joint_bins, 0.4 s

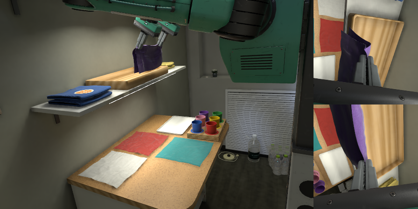R joints 100 50 -82 127 -109 89 -16, 552 -183 578, 57 2 -82, 82 4 57, 2. L joints 106 21 -88 116 71 -95 7, 547 8 581, 57 3 -82, 82 4 57, 2. Torso joints 833. Base. Camera -31 801 601, 52 -80 -30, -85 -52 -10

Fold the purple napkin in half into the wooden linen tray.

118 141 126 115 98 103 108 0 125 111 118 103 98 137 123 0 128 128 128 128
